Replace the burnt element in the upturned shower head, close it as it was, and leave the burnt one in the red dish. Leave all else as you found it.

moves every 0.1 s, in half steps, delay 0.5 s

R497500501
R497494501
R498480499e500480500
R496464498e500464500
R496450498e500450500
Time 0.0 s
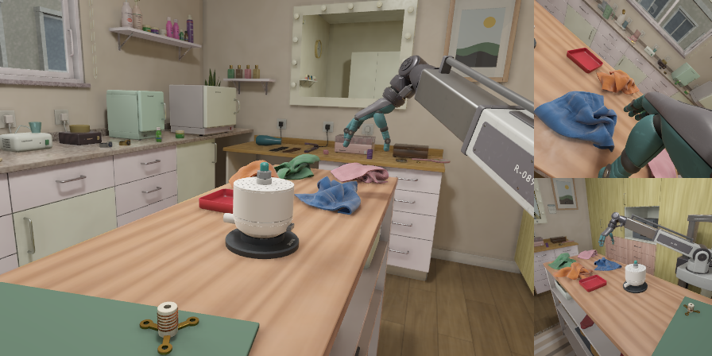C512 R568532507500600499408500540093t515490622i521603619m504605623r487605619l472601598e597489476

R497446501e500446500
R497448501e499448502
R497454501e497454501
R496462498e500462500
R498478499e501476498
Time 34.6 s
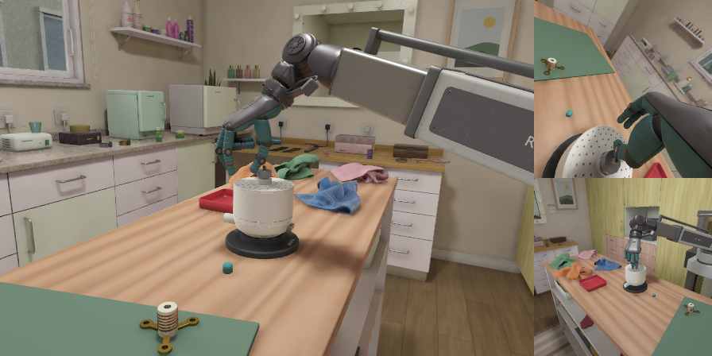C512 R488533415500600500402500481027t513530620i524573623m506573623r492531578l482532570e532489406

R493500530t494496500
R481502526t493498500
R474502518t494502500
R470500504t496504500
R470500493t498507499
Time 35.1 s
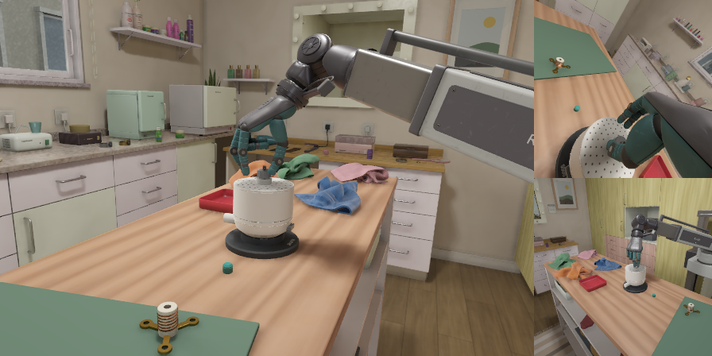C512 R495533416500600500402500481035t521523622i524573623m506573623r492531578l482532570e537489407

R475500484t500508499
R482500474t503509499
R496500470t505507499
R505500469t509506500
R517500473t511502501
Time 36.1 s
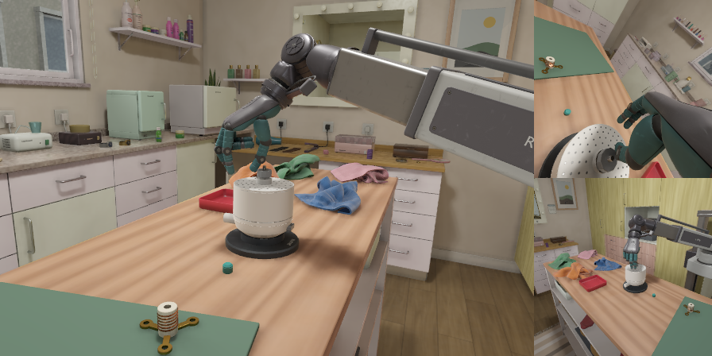C512 R488533416500600500402500481028t510529620i524573623m506573623r492531578l482532570e531489407

R505500521t496494501
R497500514t494495500
R494500508t494499500
Rt495501500
Rt495503500
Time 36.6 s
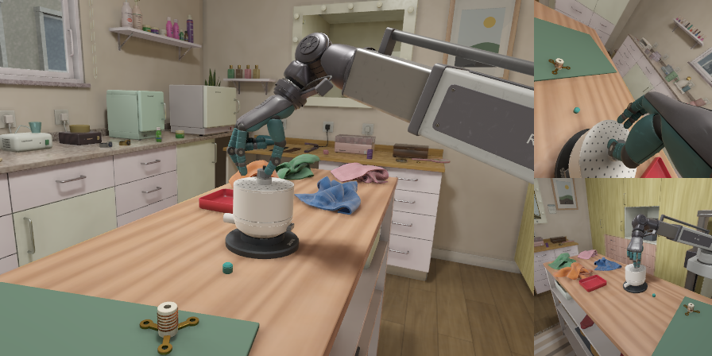C512 R494533415500600500402500481032t521525622i524573623m506573623r492531578l482532570e537489406

Rt495505499
Rt496506499
Rt497507499
Rt498507499
Rt498508499
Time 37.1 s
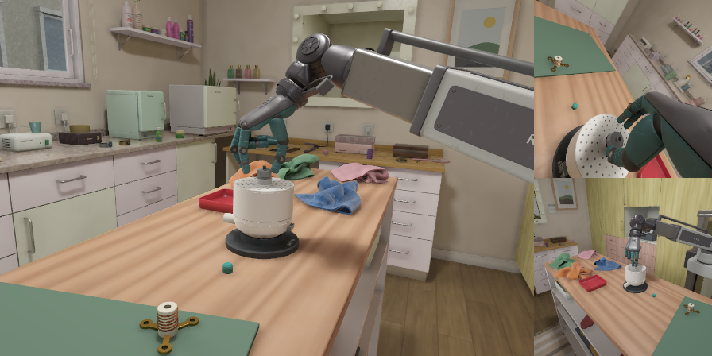C512 R495532418500600500402500481041t517517623i524573623m506573623r492531578l482532570e537489409

Rt499509499
R488502509
R477502522t499510498
R469502520t500511498
R466502504t501513497
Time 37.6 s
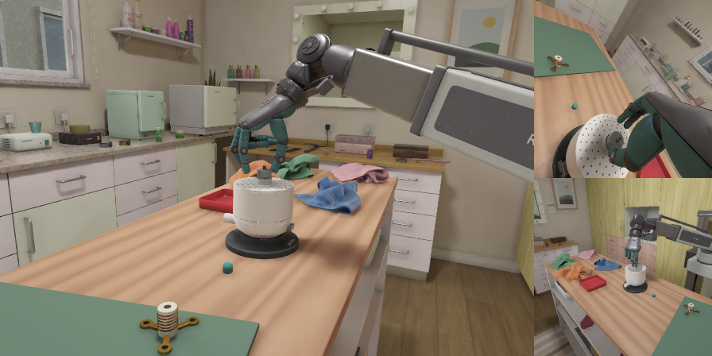C512 R495532418500600500402500481040t514518623i524573623m506573623r492531578l482532570e537489409

R471502487t504511498
R478502477
R490500472t505504499
R502500471t504499501
R511500474t502494501
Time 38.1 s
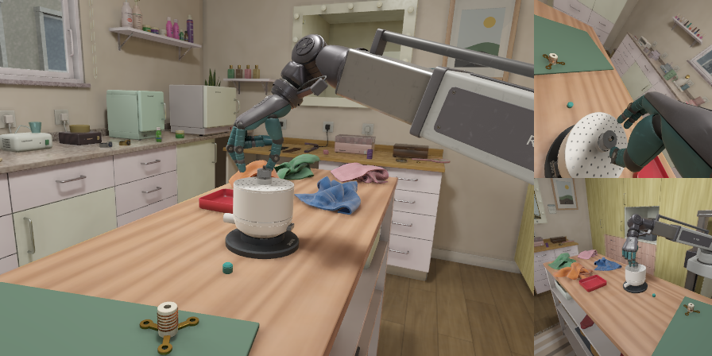C512 R492532421500600500402500481037t511520622i524573623m506573623r492531578l482532570e534488412

R519500481t500493502
R524500493t499491502
R528500504t498491502
R525500516t497490502
R520502527t496490501
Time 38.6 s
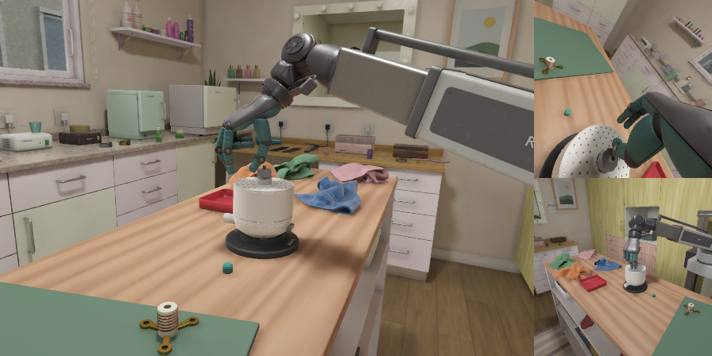C512 R488533416500600500402500481027t515531620i524573623m506573623r492531578l482532570e531488407

R508502532t495492501
R496500532
R485500528t497499500
R477500522t499502499
R472500510t501505499
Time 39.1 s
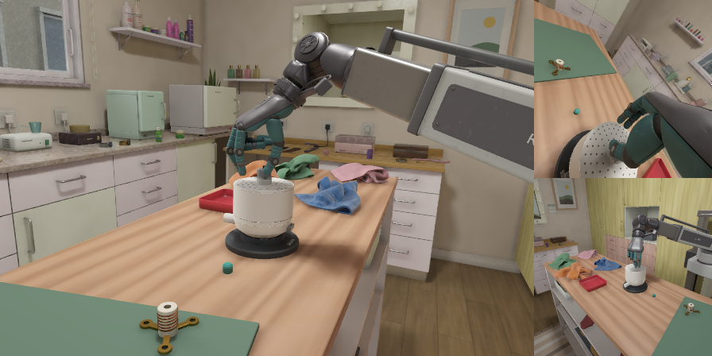C512 R494532414500600500402500481032t518525622i524573623m506573623r492531578l482532570e537489405

R470500497t502506499
R474500486t502508499
R479500475t504509499
R491500470t507509499
R502502467t510507500
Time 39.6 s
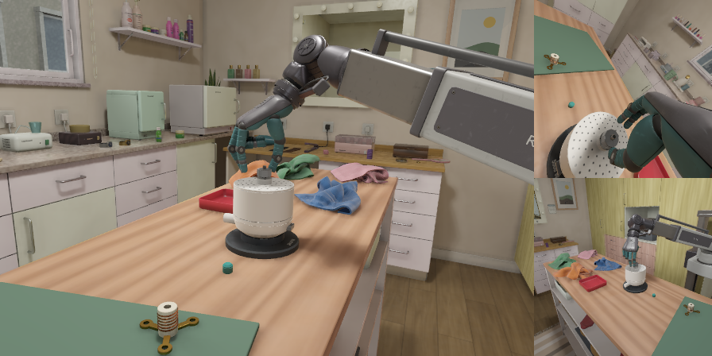C512 R493532421500600500402500481041t513517623i524573623m506573623r492531578l482532570e535488411

R513502471t511502501
R523500478t508497501
R527500492t504496501
R528500504t500495501
R522500514t496496501
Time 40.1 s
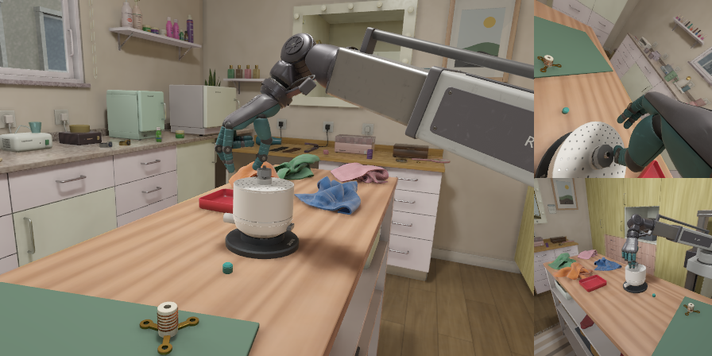C512 R487532418500600501402500481032t508525621i524573623m506573623r492531578l482532570e530488409

R517500523t495497500
R505500528t495498500
R496500529
R484502525t496502499
R476502519
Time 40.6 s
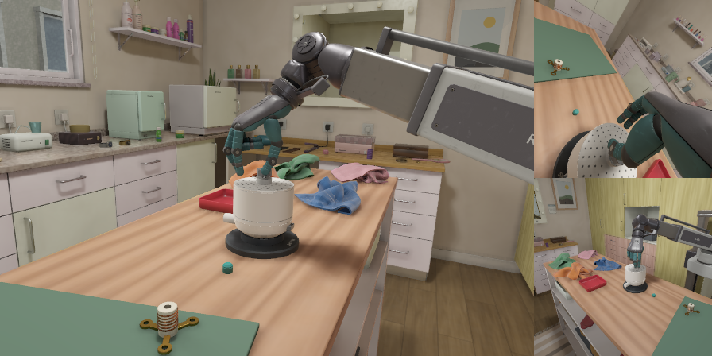C512 R493532414500600500402500481032t520526622i524573623m506573623r492531578l482532570e536489405

R470502509t499505499
R470500497t501505500
R474500486t503505500
R480500478t504504500
R492502473t505501500
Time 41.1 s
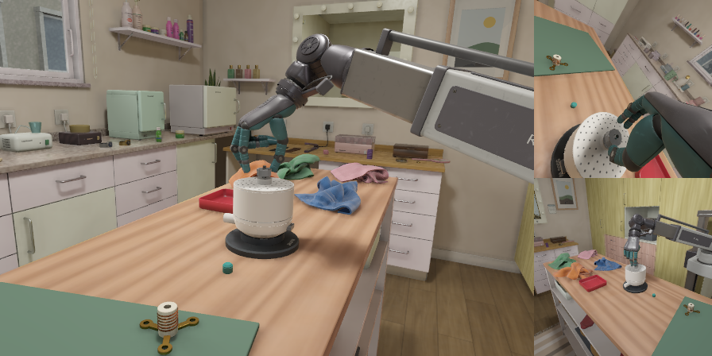C512 R494532420500600500402500481039t514519622i524573623m506573623r492531578l482532570e536488410

R503502470t506498501
R514500474
R522500480t503494502
R527502492t501493501
R528502504t499493501
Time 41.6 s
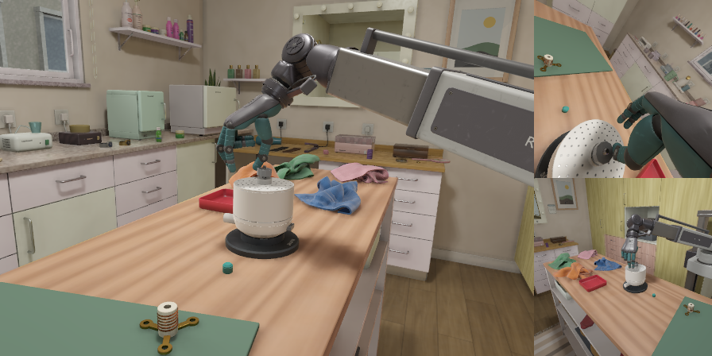C512 R488532419500600500402500481031t511526621i524573623m506573623r492531578l482532570e530488410

R524500515t498494501
R517500523t497496500
R507500522t497498500
R498500517t497500500
R495500509t498502500
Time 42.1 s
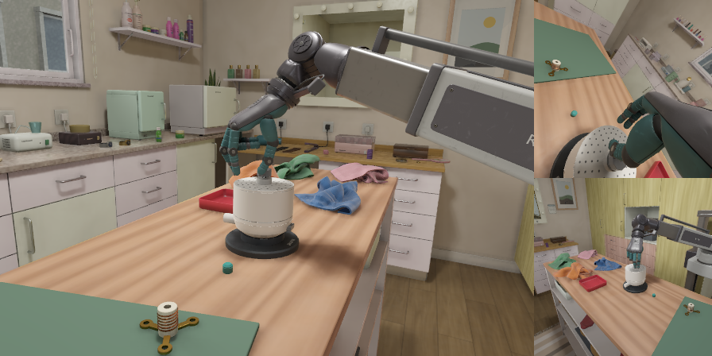C512 R491532413500600500402500481032t519526622i524573623m506573623r492531578l482532570e534489404

R495502504t498504499
Rt499505499
Rt499506499
Rt500507499
Rt500508499
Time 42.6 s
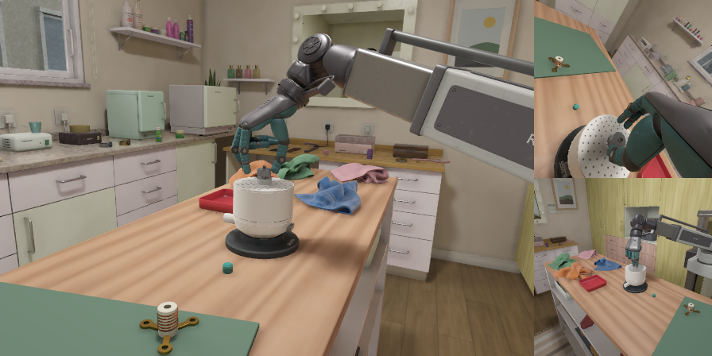C512 R495532417500600500402500481039t516518622i524573623m506573623r492531578l482532570e537489408

Rt500505499i500501500m501498499
R504504502t501503499i500497500
R514508503t501507499i500499500m500497499r500500499
R516508504t501511498i500496500m500495499r500499496l501499498
R508504502t502516496i499494499m499492498l502499496
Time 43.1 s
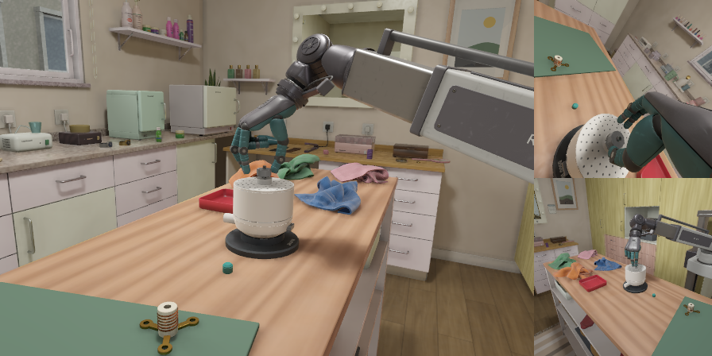C512 R495532418500600500402500481039t514518622i524573623m506573623r492531578l482532570e537489409

Rt501517496i499492499m500491498r500499496
Rt499495501i500500501m500503501r500500502l500501503
Rt499497502i501503501m500502501
Rt500504499i500500499m500498499r500500501l500501502
Rt501515496i499493498m500491498r500499496l501499497
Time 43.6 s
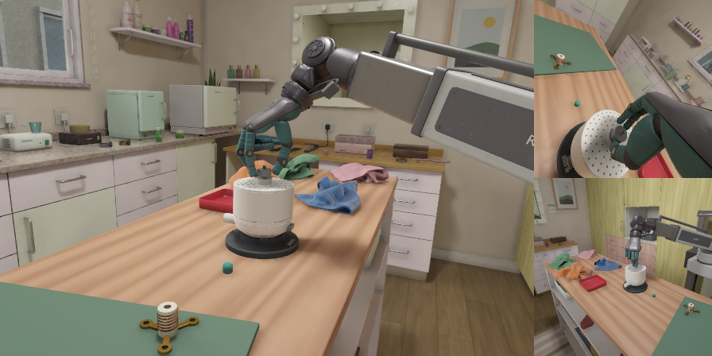C512 R497534419500600500402500481027t515527621i524570623m506568622r492531576l482532569e539490409

Rt502518494i499490498m500490497l502499496
Rr500499496l502499496
Ri500494499r500499496l502500496
Rr500499496l501499496
Rr500499496l501499496
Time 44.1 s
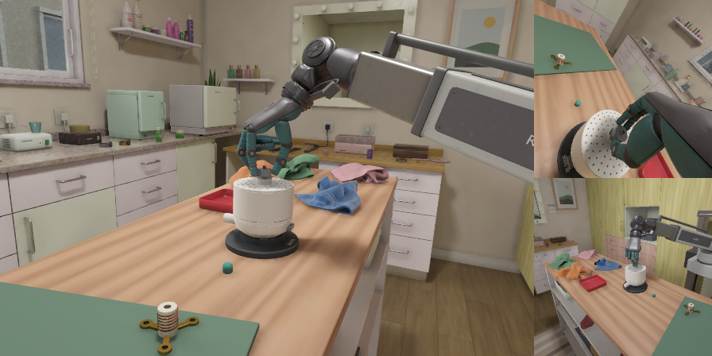C512 R497534418500600500402500481024t515528621i523568623m506567622r492531577l482532569e539490409

R498498499r500499496l501499496
R498494499r500499496
Rm499491497r500499496
hold
Rr500500497l500501499
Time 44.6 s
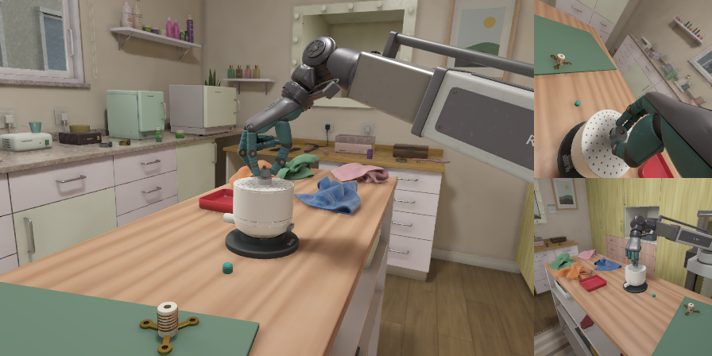C512 R497534418500600500402500481020t516530621i524565622m506566622r492529571l483531563e539490409

hold
hold
R499496502t501515496i499495499m500493498r499500497l500501499
R499492502t501513496i499496499
Rt500512497
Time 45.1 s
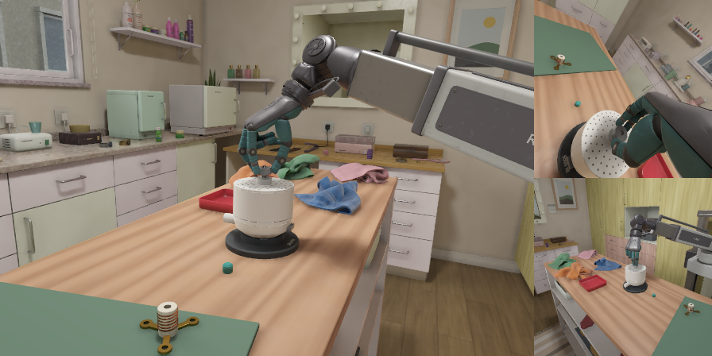C512 R497533418500600500402500481020t516530621i524565622m506565622r492528567l484530559e539489409

Rt500511496m500493497r500501498
Rt500510497i499496499
Rm500494498
hold
hold
R498490499t500510497
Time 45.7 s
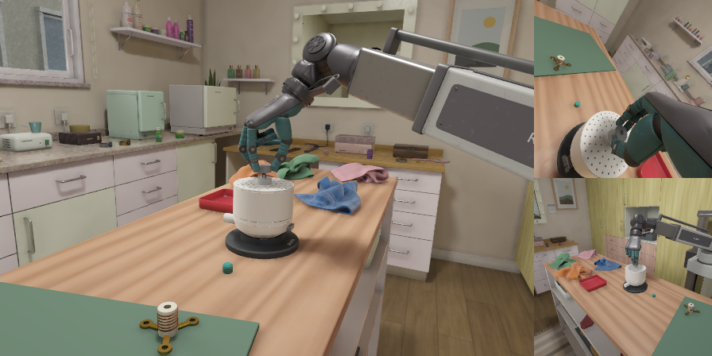C512 R497532418500600500402500481021t516530621i523565622m506566623r492528564l483531556e539488409

R498478499
R497464501
R498456504500502500500
R502462517500506500500
R504480534498510499500
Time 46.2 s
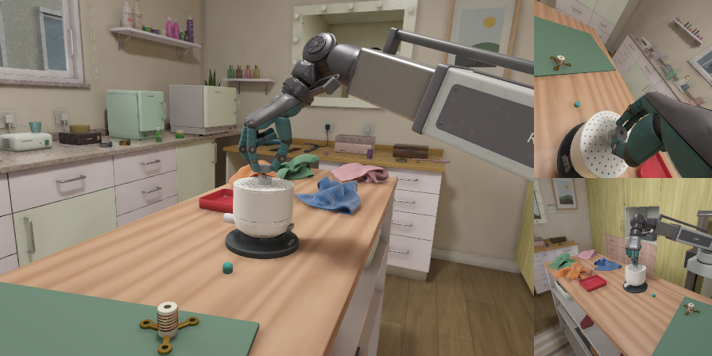C512 R497532418500600500402500481021t516530621i523565622m506566623r492529564l483531556e539488409

R507514558498516499500
R510544578500520500500
R512564584500522500500
R510568583502522501500
R509570580502522501500
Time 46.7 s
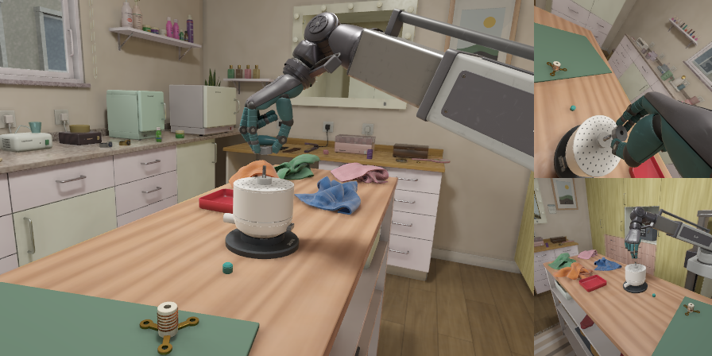C512 R498523420500600500401500484021t515530621i523565622m506566623r492529564l483531556e539481410

R512572579503522499500
R511576576501522498500
R510578571502520501500
R508576561502518501500
R506572548502514501500
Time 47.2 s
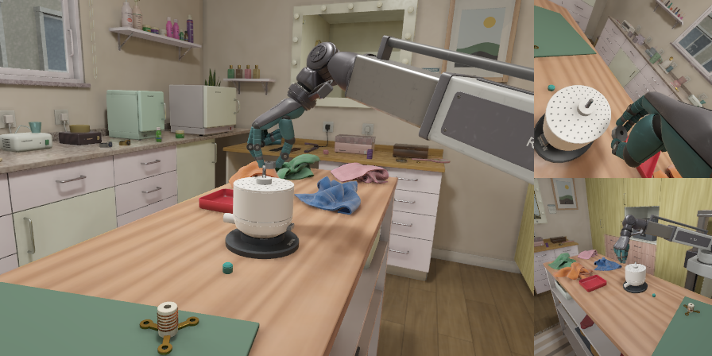C512 R500535440500600499400500501021t515530621i523565622m506566623r492529564l483531556e542489422

R504556531503510499500
R500540516
R500522504
R499514502500500500500
Rt500509497i500497499
